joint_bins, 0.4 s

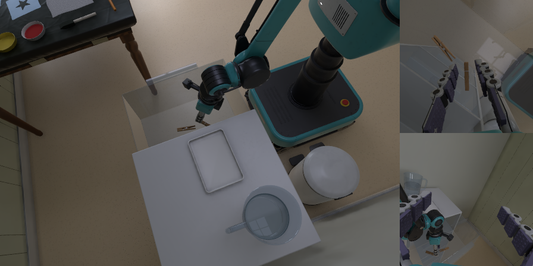R joints 2 9 154 85 47 85, 517 -13 1220, 71 70 -7, 70 -70 15, 116. L joints -1 73 157 9 79 139, 648 129 739, 19 -15 -97, -65 -76 -1, 34. Torso joints 238. Camera 722 526 1568, -5 -37 -93, -94 34 -9

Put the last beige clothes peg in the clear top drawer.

128 128 128 128 128 128 255 128 84 105 129 128 128 163 128
